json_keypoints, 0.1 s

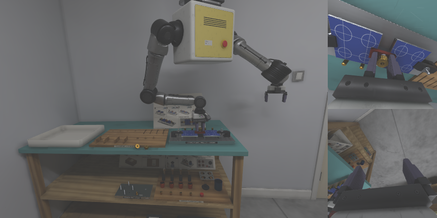R -119 -560 1037, 1 0 -100, -76 -65 -1, 94. L 24 2 897, 0 0 -100, 41 91 0, 27. Base. Camera -714 638 1228, 87 -45 -20, -47 -88 -4
{"right": {"points": [-119.5, -560.3, 1157.2, -75.4, -523.0, 1037.5, -162.2, -596.9, 1036.8]}, "left": {"points": [24.4, 1.4, 1017.2, 33.7, 22.9, 897.2, 14.5, -19.5, 897.1]}, "base": [0.0, 0.0, 0.000]}

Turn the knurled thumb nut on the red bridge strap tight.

{"right": {"points": [-120.0, -560.5, 1157.2, -75.9, -523.0, 1037.6, -162.9, -596.7, 1036.8]}, "left": {"points": [24.2, 1.3, 1017.2, 44.7, 21.1, 897.2, 3.6, -17.7, 897.1]}, "base": [0.1, 0.0, 0.000]}
